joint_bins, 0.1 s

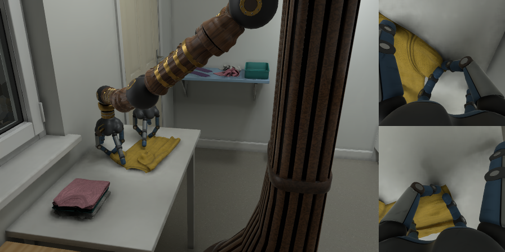R joints 60 69 -122 95 63 -62 -143, 590 -342 817, 1 0 -100, -98 -20 -1, 11, tips 0 -16 177, 140 0 163, 0 14 176, -143 0 160. L joints -6 49 -67 50 45 -79 -83, 698 -129 814, 0 0 -100, 71 70 0, 0, tips 0 12 173, 131 0 169, 0 -7 171, -131 0 169. Torso joints 509. Base. Camera 85 1178 1521, 17 -91 -38, -98 -18 -1

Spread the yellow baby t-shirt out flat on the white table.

128 128 128 128 128 128 128 0 128 136 124 125 128 130 128 118 121 131 128 130 128 128 128 127 128 129 128 0 128 127 127 126 128 129 128 129 127 130 128 129 128 128 128 128
